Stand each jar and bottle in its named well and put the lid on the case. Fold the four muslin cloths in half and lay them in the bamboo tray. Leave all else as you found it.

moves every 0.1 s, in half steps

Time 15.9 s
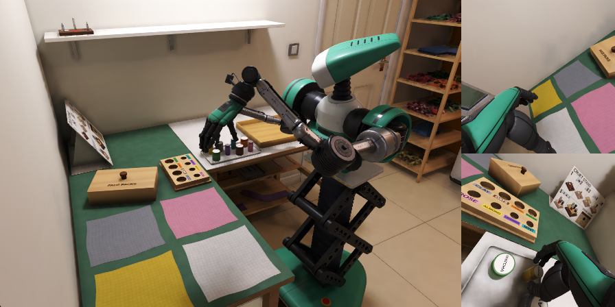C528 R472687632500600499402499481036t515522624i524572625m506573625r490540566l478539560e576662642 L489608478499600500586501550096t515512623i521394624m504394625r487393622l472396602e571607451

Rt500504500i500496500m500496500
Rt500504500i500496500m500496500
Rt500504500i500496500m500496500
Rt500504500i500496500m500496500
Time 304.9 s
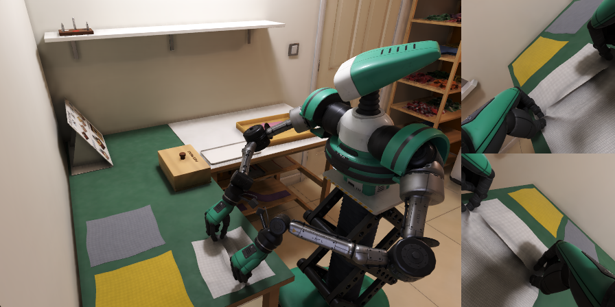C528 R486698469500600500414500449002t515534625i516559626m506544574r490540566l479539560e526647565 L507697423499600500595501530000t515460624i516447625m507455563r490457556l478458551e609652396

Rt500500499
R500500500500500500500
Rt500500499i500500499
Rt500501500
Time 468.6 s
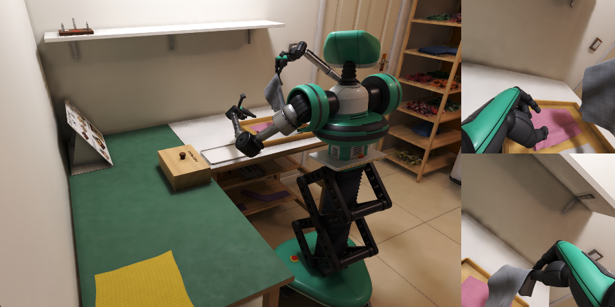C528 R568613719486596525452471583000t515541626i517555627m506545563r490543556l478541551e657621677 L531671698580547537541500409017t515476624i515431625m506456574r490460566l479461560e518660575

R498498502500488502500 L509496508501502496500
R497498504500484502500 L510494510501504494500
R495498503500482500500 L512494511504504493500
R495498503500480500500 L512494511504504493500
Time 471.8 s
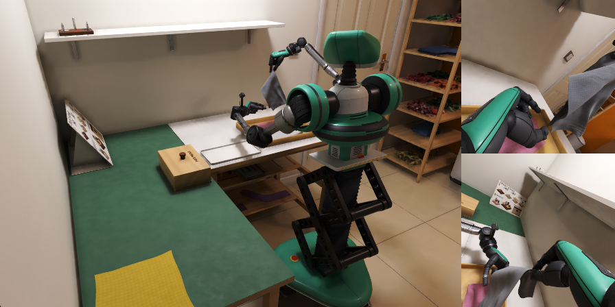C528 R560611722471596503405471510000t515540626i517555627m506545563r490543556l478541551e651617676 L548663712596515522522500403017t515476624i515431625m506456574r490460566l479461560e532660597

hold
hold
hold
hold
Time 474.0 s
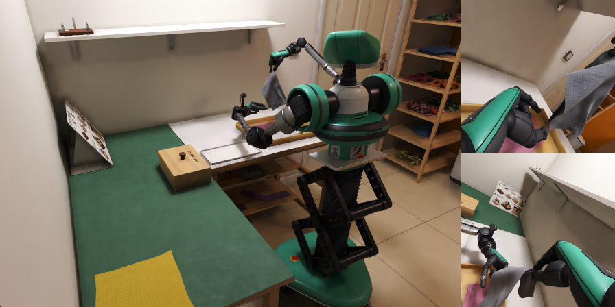C528 R560611722471596503405471510000t515540626i517555627m506545563r490543556l478541551e651617676 L550663711596514522522500403017t515476624i515431625m506456574r490460566l479461560e532661596

L520502494
L521502496
L523502499
L523504499
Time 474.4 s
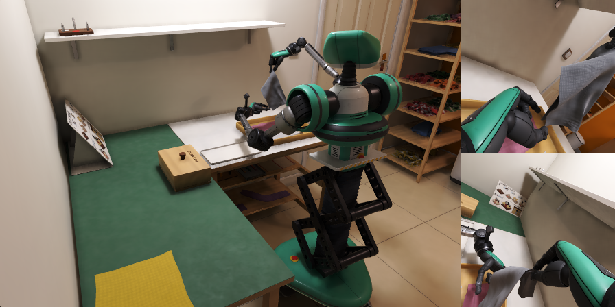C528 R560611722471596503405471510000t515540626i517555627m506545563r490543556l478541551e651617676 L554664711596515522522500403017t515476624i515431625m506456574r490460566l479461560e533663594

L522502500e501504496
L522502502e502504498
L522502504e506504501
L522504504e507504504
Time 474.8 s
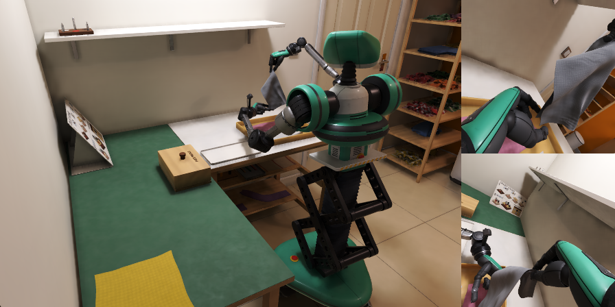C528 R560611722471596503405471510000t515540626i517555627m506545563r490543556l478541551e651617676 L558664711596514522522500403017t515476624i515431625m506456574r490460566l479461560e534664594

L520504504e506504501
L518502504e506504501
L512502502e504502501
L508500502
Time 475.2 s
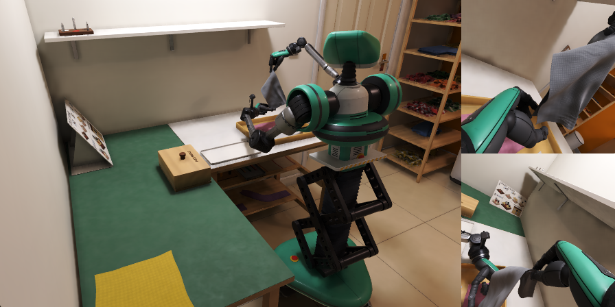C528 R560611722471596503405471510000t515540626i517555627m506545563r490543556l478541551e651617676 L562665712596514522522500403017t515476624i515431625m506456574r490460566l479461560e535665594

hold
hold
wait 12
L500496498
L498494498t500498500i500503500
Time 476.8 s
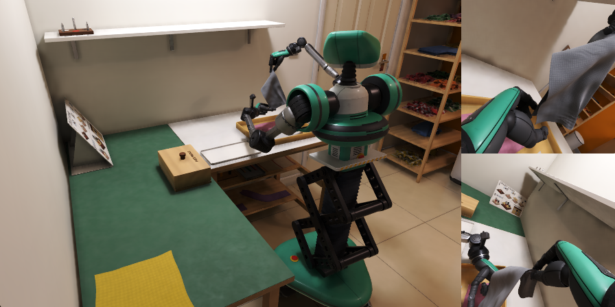C528 R560611722471596503405471510000t515540626i517555627m506545563r490543556l478541551e651617676 L562665712596514522522500403017t515476624i515431625m506456574r490460566l479461560e535665594

Lt500495500i500505500
Li500505500
Lt500496500i500506500
Lt500496500i501506500
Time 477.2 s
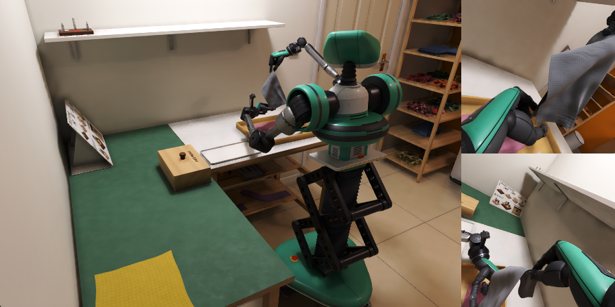C528 R560611722471596503405471510000t515540626i517555627m506545563r490543556l478541551e651617676 L562665712596514522522500403010t515471624i515436626m506456574r490460566l479461560e535665594

Li501506500
Lt500496500i501506500
Lt500496500i500506500
Lt499496500i500506500
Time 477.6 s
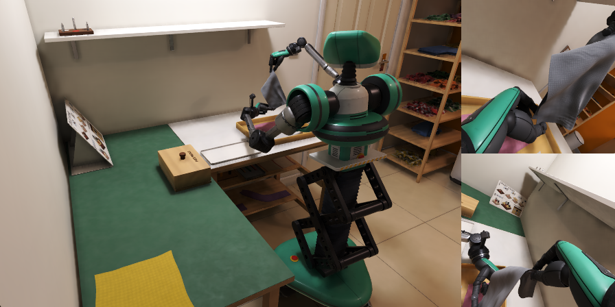C528 R560611722471596503405471510000t515540626i517555627m506545563r490543556l478541551e651617676 L562665712596514522522500403002t515466624i516443626m506456574r490460566l479461560e535665594

Lt500496500i501506499
Lt500496500i501506499
Lt500496500i501505499
Lt500495500
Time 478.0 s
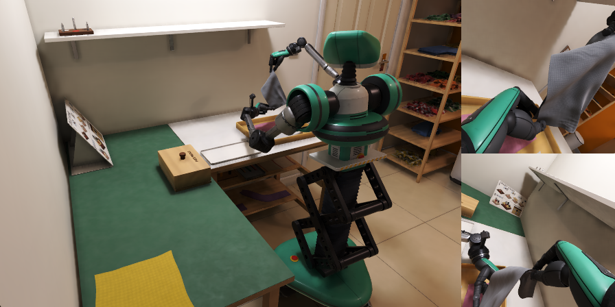C528 R560611722471596503405471510000t515540626i517555627m506545563r490543556l478541551e651617676 L562665712596514522522500403000t515463625i517448626m506456574r490460566l479461560e535665594

Lt500494500i501505499
Li500501500
Lt501491497i501509497r500500499l500500499
Lt501484494i502515494m500500497r500500497l501500497
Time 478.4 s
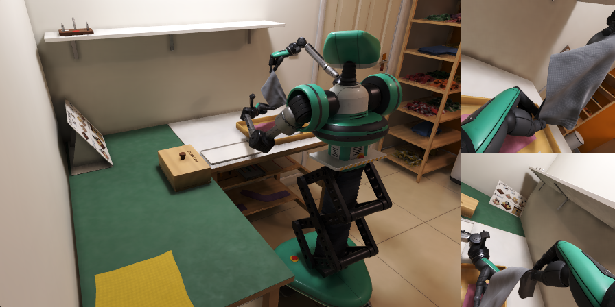C528 R560611722471596503405471510000t515540626i517555627m506545563r490543556l478541551e651617676 L562665712596514522522500403000t514462626i517448626m506456574r490460566l479461560e535665594

Lt503479491i504520491
Lm500500497r500500497l501499497
Lt503479492m500500497r500500497l501500497
Lm500500497l500500498
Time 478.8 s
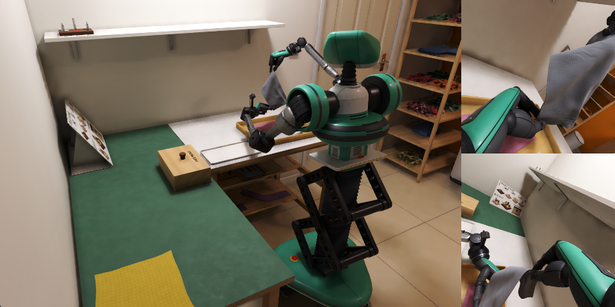C528 R560611722471596503405471510000t515540626i517555627m506545563r490543556l478541551e651617676 L562665712596514522522500403000t514463625i517450625m506456571r490460563l479460556e535665594

Lm500500497r500500497l500500498
Lm500500497l500500498
Lm500500497r500499497l500499498
Lm500500497l500499498
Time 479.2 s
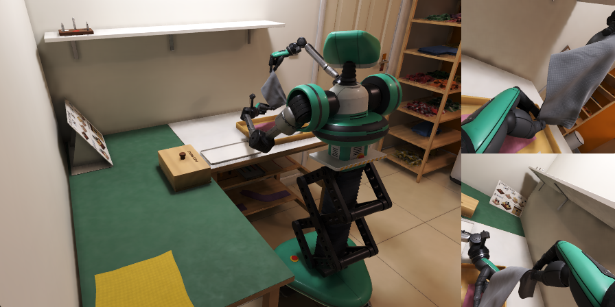C528 R560611722471596503405471510000t515540626i517555627m506545563r490543556l478541551e651617676 L562665712596514522522500403000t514463625i517450625m506456567r490460559l479460553e535665594

Lm500500497r500499498
R504502501498502500500 L495494497501500504500m500499498r500499498l500499499
R509504504496506499500 L489486494500498508500l500499499
R515508507496510501500 L482478490499498514500r500499499
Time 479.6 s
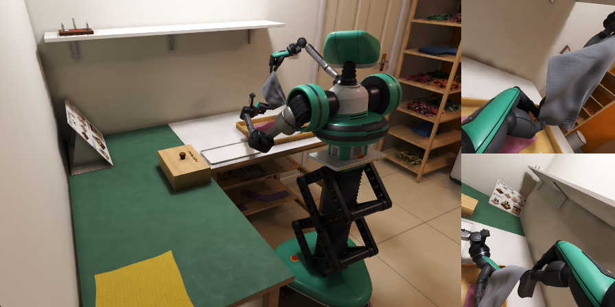C528 R561611722472596502405472512000t515540626i517555627m506545563r490543556l478541551e652617677 L561663711596517523523501403000t514463625i517450625m506455563r490459557l478459551e533664593

R519510508496514501500 L478474489498498518500r499498499
R522512511494516499500 L474472487498496520500
R524512511492516498500 L474470487500496522500
R524512511492516498500 L472468486500496522500
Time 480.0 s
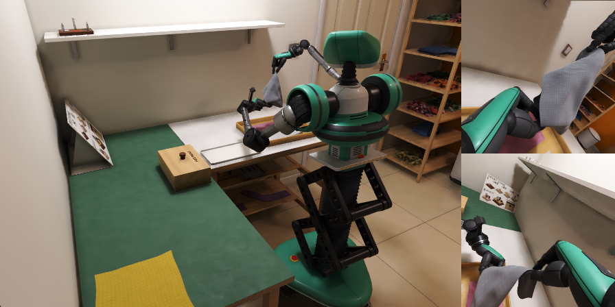C528 R565614725472596501407472524000t515540626i517555627m506545563r490543556l478541551e656621677 L556658709592531525525504403000t514463625i517450625m506455563r490457556l478458551e527661590

R522512511494516499500e526508503 L472468486498498522500
R522514511494516499500 L474468487498498522500
R522512511492516500500 L476466489500496522500
R520516510492516500500 L478466489500496522500
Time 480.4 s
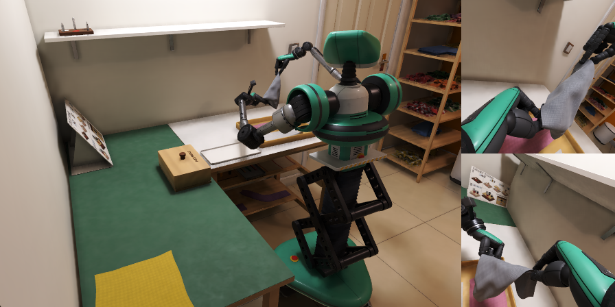C528 R569616727472596500410474535000t515540626i517555627m506545563r490543556l478541551e661623678 L550653707586544526526507404000t514463625i517450625m506455563r489457556l478458551e520656588

R519516508492516500500 L481464492498496522500
R519516508492514500500 L485468493498496522500
R519516508489512502500 L487470493500496522500
R517518508487512503500 L489470496500496522500
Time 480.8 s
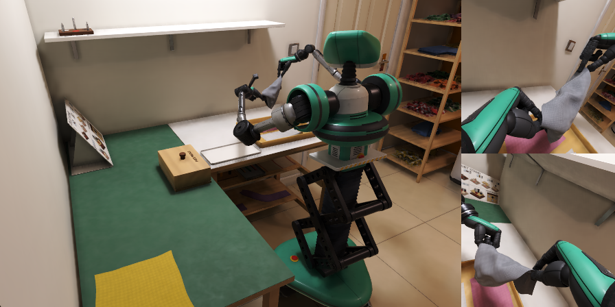C528 R574620729471596496415476547000t515540626i517555627m506545563r490543556l478541551e665626678 L546646705575559529528511405000t514463625i517450625m506455563r489457556l478458551e516650587

R515516507487512505500 L493470496498494522500
R513516507487510505500 L493468496498494522500
R513518505487510503500 L495468497498494522500
R515520505487510503500 L495470497498494522500
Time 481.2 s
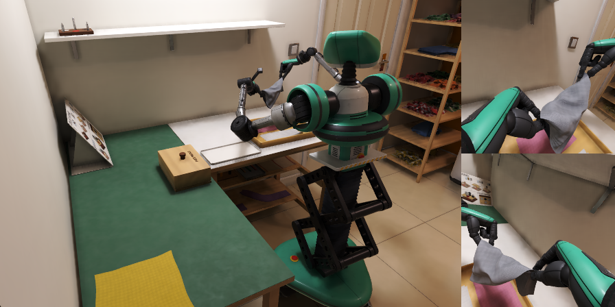C528 R577624730467594490420478556000t515540626i517555627m506545563r490543556l478541551e667629677 L544640704564571531530514406000t514463625i517450625m506455563r489457556l478458551e513645588

R513520505487510505500 L496468499500496522500
R513518505487512505500 L498468500500496522500
R511520504487512503500 L500468500498494522500
R512520502487510503500 L498468500498494522500
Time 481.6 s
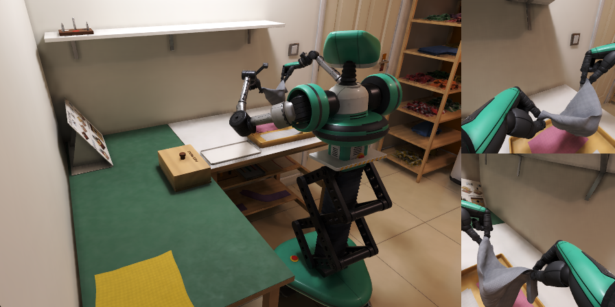C528 R579628731463591484426482564000t515540626i517555627m506545563r490543556l478541551e670632676 L542634704550580533531518407000t514463625i517450625m506455563r489457556l478458551e511640591

R510520502487510505500 L500466502498496522500
R508520502487510505500 L502466502498494522500
R504520499487510505500 L504466503496494522500
R503520496487510505500 L505464503496494522500
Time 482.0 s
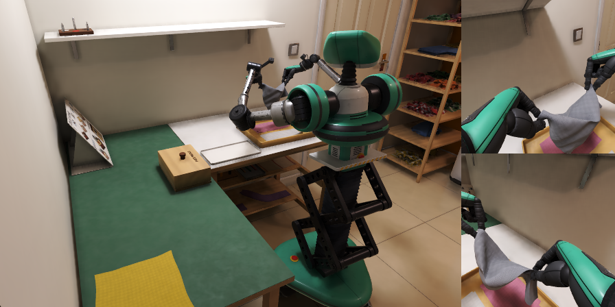C528 R581632731458588478431485571000t515540626i517555627m506545563r490543556l478541551e672636675 L542628705536588533532521408000t514463625i517450625m506455563r489457556l478458551e511634595

R503522496486510507500 L505464505496492522500
R501522496488508510500 L507464506496492522500e503462525
R499522494488508510500 L507466506496494522500
R496520491486508509500 L509466508496494522500
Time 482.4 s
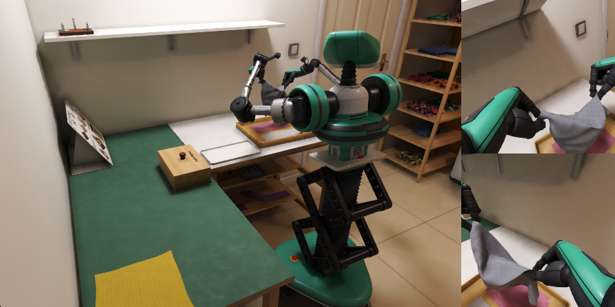C528 R580637730451583473437488577000t515540626i517555627m506545563r490543556l478541551e674641674 L543621706520593531533524409000t514462625i517450625m506455563r489457556l478458551e512627601

R494518491486506509500 L509464508498494522500
R494522491488506510500 L509464506498492522500
R494522491488508510500 L507466506496492522500
R494520489488508508500 L509466506496494522500
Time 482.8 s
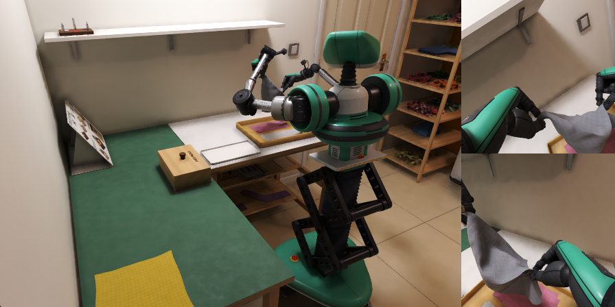C528 R579641728445577468441491580000t515540626i517555627m506545563r490543556l478541551e675646671 L544614707505595530534527410000t514462625i517450625m506455563r489457556l478458551e516619607

R492518488488506508500 L507470507496494520500
R493514493491506506500 L507476506497496516500
R495512495493504505500 L505482503498496512500
Re507502497 L502490500
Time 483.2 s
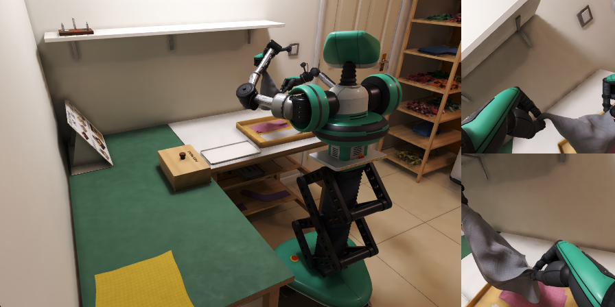C528 R577644726439572465446495584000t515540626i517555627m506545563r490543556l478541551e676649669 L545609709492596527534528410000t514462625i517450625m506455563r489457556l478458551e519614611

L500496500
hold
R500500498
hold
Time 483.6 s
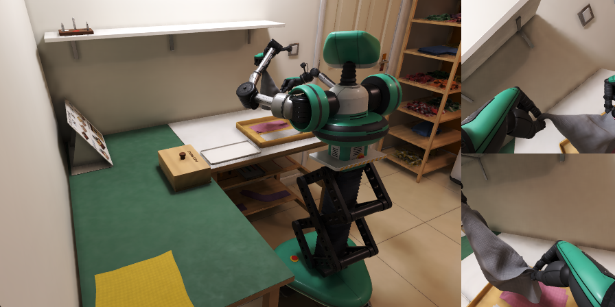C528 R577645726439571465446495584000t515540626i517555627m506545563r490543556l478541551e676648670 L544608709490596527534529411000t514462625i517450625m506455563r489457556l478458551e519614611

hold
hold
hold
hold
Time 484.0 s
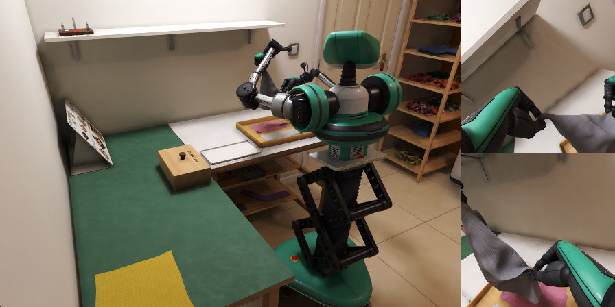C528 R577645726439571465446495584000t515540626i517555627m506545563r490543556l478541551e676649670 L545608709490596527534529411000t514462625i517450625m506455563r489457556l478458551e519614611

hold
hold
hold
hold
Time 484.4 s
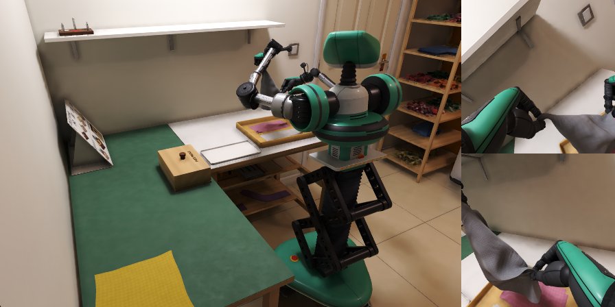C528 R577645726439571465446495584000t515540626i517555627m506545563r490543556l478541551e676649670 L545608709490596527534529411000t514462625i517450625m506455563r489457556l478458551e519614611

hold
hold
hold
hold
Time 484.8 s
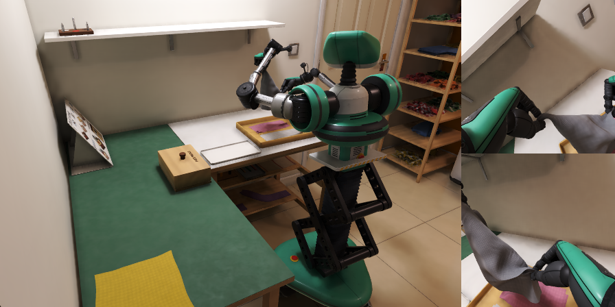C528 R577645726439571465446495584000t515540626i517555627m506545563r490543556l478541551e676649670 L545608709490596527534529411000t514462625i517450625m506455563r489457556l478458551e519614611

hold
hold
hold
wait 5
R498502498t502521493i503480492m500500501r500500501l500500501
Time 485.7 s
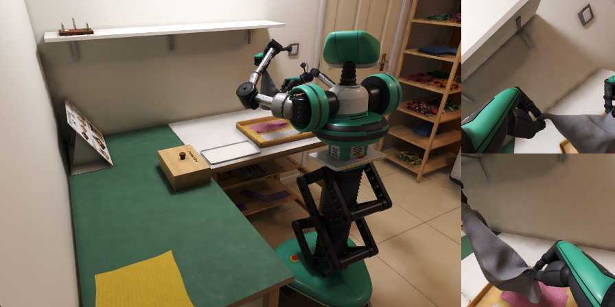C528 R577645726439571465446495584000t515540626i517555627m506545563r490543556l478541551e676649670 L545608709490596527534529411000t514462625i517450625m506455563r489457556l478458551e519614611

R496504497t501506497i500493497m500499505r500499502l501499503
R496504497t501490499i499509499m500498508r500499505l501498507
R496504497t501485499i498517500m500500506r500498505l500499504
R496504497t501482498i499516499m500500504l500499502
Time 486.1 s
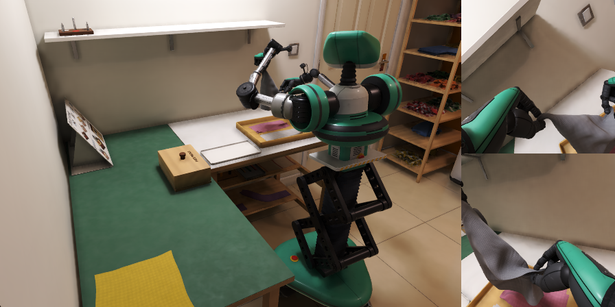C528 R576646725439571465446495584004t515534625i515562626m506544570r490542561l479540556e676649669 L545608709490596527534529411000t514462625i517450625m506455563r489457556l478458551e519614611

R496504497t500490499i500508499m500500502r500500502l500500502
R496504497i500501499m500500502r500500502
R496504497500500502500i500499500m500500502r500500502
R502500500497500504500t500501500m500500502r500500502l500500502
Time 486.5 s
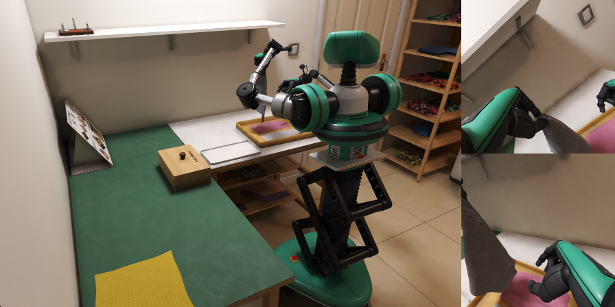C528 R576647725439571465446495584018t515523624i515570625m507544572r490541563l478540558e676650669 L545608709490596527534529411000t514462625i517450625m506455563r489457556l478458551e519614611

R511498506494500507500r500500502
R520498512492498511500
R525500515489498514500r500499501
R527504518487498516500r500499501
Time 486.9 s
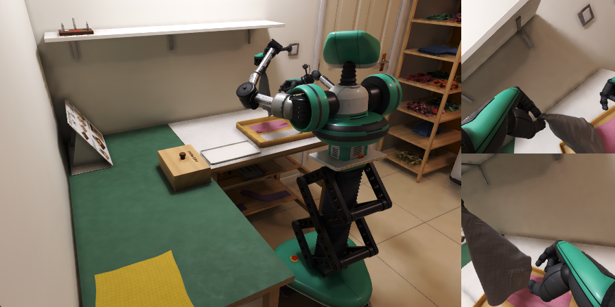C528 R579646727434564460445496584017t515524624i515570625m507544574r490541565l478539560e677651668 L545608709490596527534529411000t514462625i517450625m506455563r489457556l478458551e519614611

R525508515487498516500
R522514513487498516500
R516520509487498516500
R513524509485498515500
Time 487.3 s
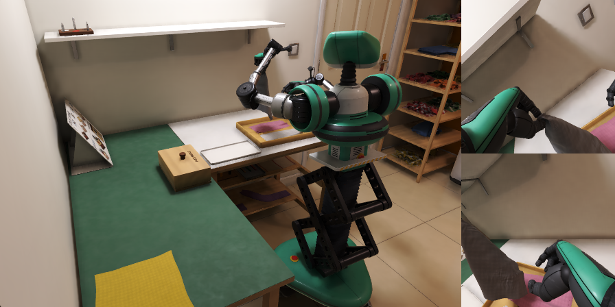C528 R583649729428552454444497583017t515524624i515570625m507544574r490540566l478539560e678654666 L545608709490596527534529411000t514462625i517450625m506455563r489457556l478458551e519614611

R511530506485498515500
R509530506487498516500
R509528506487498514500
R507522504490498510500
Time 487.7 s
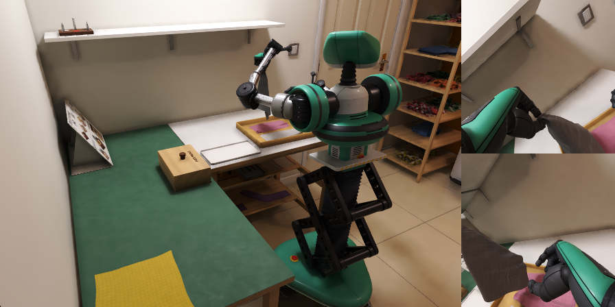C528 R585654730424540448443499582017t515524624i515570625m507544574r490540566l478539560e676657664 L545608709490596527534529411000t514462625i517450625m506455563r489457556l478458551e519614611

R506514501492500509500
R502506500
hold
R500498500
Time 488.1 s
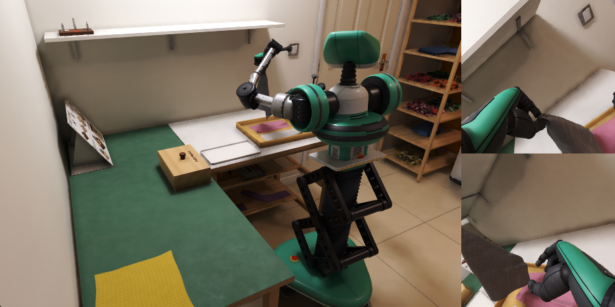C528 R586656731423534446443500582017t515524624i515570625m507544574r490540566l478539560e675658663 L545608709490596527534529411000t514462625i517450625m506455563r489457556l478458551e519614611

hold
hold
hold
hold
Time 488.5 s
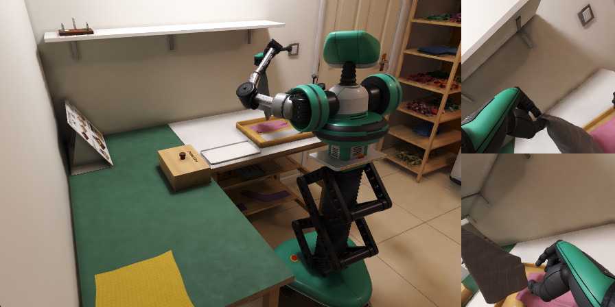C528 R586656731423534446443500582017t515524624i515570625m507544574r490540566l478539560e675658663 L545608709490596527534529411000t514462625i517450625m506455563r489457556l478458551e519614611

hold
hold
hold
hold
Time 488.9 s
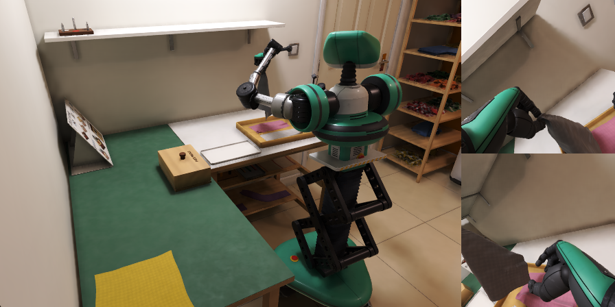C528 R586656731423534446443500582017t515524624i515570625m507544574r490540566l478539560e675658663 L545608709490596527534529411000t514462625i517450625m506455563r489457556l478458551e519614611

hold
hold
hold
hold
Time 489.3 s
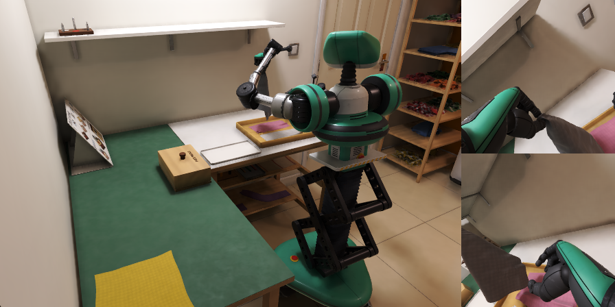C528 R586656731423534446443500582017t515524624i515570625m507544574r490540566l478539560e675658663 L545608709490596527534529411000t514462625i517450625m506455563r489457556l478458551e519614611

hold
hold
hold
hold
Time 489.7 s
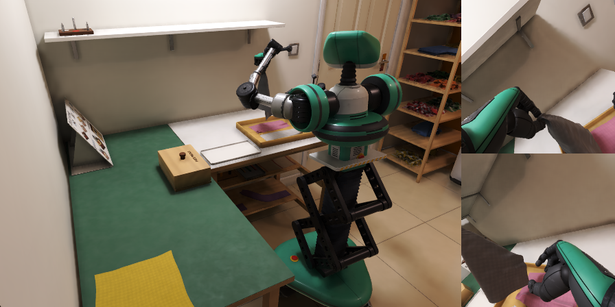C528 R586656731423534446443500582017t515524624i515570625m507544574r490540566l478539560e675658663 L545608709490596527534529411000t514462625i517450625m506455563r489457556l478458551e519614611

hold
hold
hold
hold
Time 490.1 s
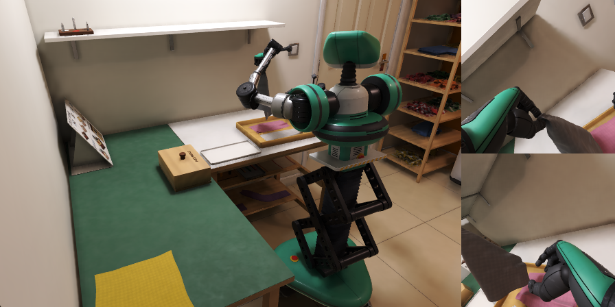C528 R586656731423534446443500582017t515524624i515570625m507544574r490540566l478539560e675658663 L545608709490596527534529411000t514462625i517450625m506455563r489457556l478458551e519614611

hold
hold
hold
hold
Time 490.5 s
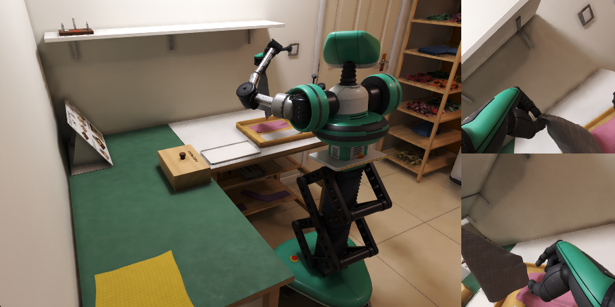C528 R586656731423534446443500582017t515524624i515570625m507544574r490540566l478539560e675658663 L545608709490596527534529411000t514462625i517450625m506455563r489457556l478458551e519614611

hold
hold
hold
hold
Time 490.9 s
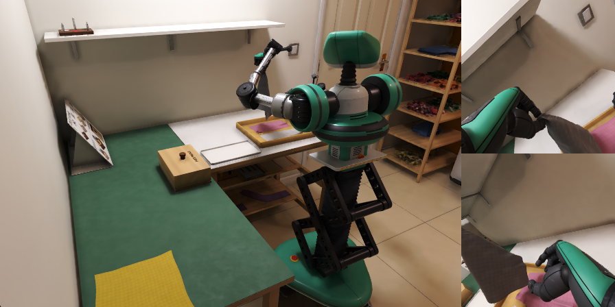C528 R586656731423534446443500582017t515524624i515570625m507544574r490540566l478539560e675658663 L545608709490596527534529411000t514462625i517450625m506455563r489457556l478458551e519614611

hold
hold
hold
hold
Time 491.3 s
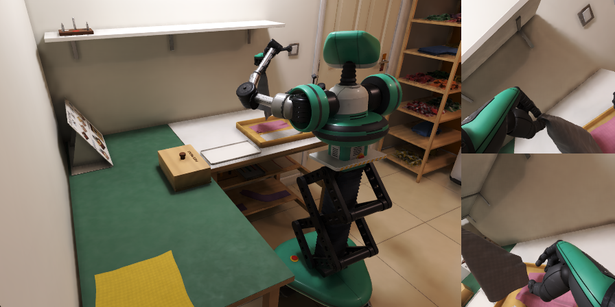C528 R586656731423534446443500582017t515524624i515570625m507544574r490540566l478539560e675658663 L545608709490596527534529411000t514462625i517450625m506455563r489457556l478458551e519614611

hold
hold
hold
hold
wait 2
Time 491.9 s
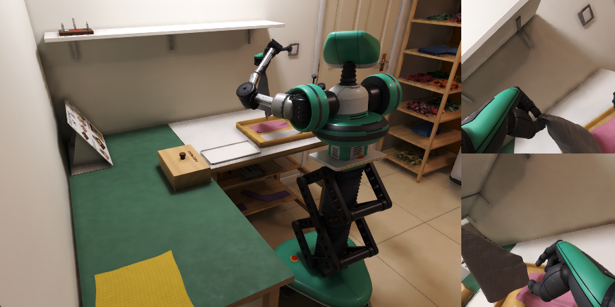C528 R586656731423534446443500582017t515524624i515570625m507544574r490540566l478539560e675658663 L545608709490596527534529411000t514462625i517450625m506455563r489457556l478458551e519614611

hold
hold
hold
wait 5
R502500498502498498500 L503498496500504500500
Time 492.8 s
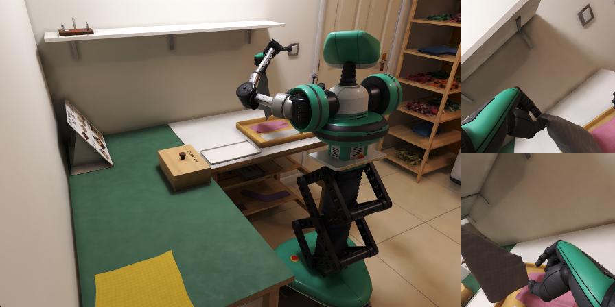C528 R586656731423534446443500582017t515524624i515570625m507544574r490540566l478539560e675658663 L545608709490596527534529411000t514462625i517450625m506455563r489457556l478458551e519614611

R503500495506494499500 L506498491500510500500
R504498493509490498500 L509498487500514500500
R504496491509488496500 L509498484500518500500
R506496491511488496500 L512498482500522500500
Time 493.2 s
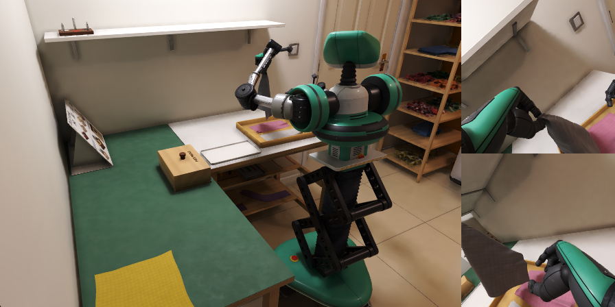C528 R586656730426537444439498579017t515524624i515570625m507544574r490540566l478539560e675657664 L546608707492596528527529408000t514462625i517450625m506455563r489457556l478458551e517615609

R506498489513486497500 L514498480500522500500
R506498489513486495500 L512498480500522500500
R504498489513486495500 L512496480500524498500
R504498489513486497500 L514498480500524498500
